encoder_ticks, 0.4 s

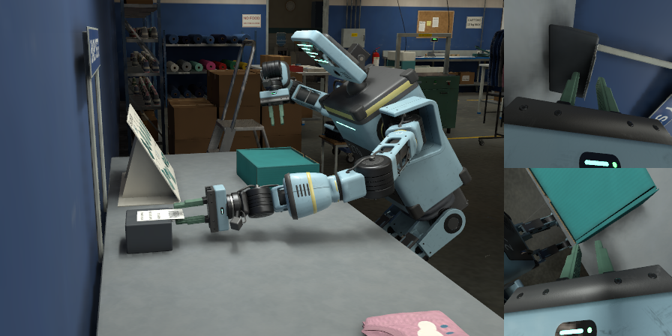R joints 140 68 -76 128 124 -87 -4, 370 -216 189, -1 40 -91, 94 -31 -14, 25. L joints 106 52 -84 65 -35 -14 30, 806 449 74, 100 -2 -8, 8 -1 100, 30. Torso joints 306. Base. Camera 910 1751 515, -21 -95 -24, -98 22 0
3646,2820,1179,3505,3461,1061,2003,25,3254,2637,1096,2791,1647,1886,2385,30,306,0,0,2048

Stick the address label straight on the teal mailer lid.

3646,2820,1179,3505,3461,1061,2003,25,3260,2640,1091,2792,1655,1889,2381,0,306,0,0,2048
